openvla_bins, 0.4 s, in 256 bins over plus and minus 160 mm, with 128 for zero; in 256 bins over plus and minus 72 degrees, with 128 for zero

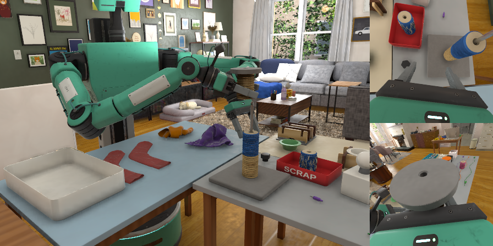R 206 -92 865, 93 36 2, -8 26 -96, 52. L 237 34 1044, 33 93 -15, -79 18 -59, 79. Base. Camera 1098, -3 -96 -26

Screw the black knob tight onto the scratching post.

148 123 147 128 124 127 97 158 141 162 136 100 130 183 128 128 128
